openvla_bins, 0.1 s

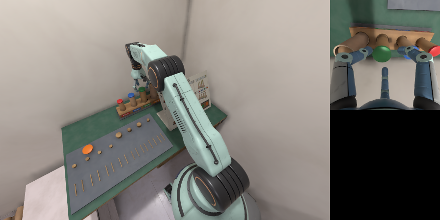R -176 -167 796, -3 63 77, -100 5 -8, 65, tips 0 -41 147, 35 20 146, -35 20 146. Base. Camera 700, 0 -63 -77

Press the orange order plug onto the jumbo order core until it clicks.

116 139 118 128 121 120 121 128 128 128 128 128 128 128 128 128 128 128 128
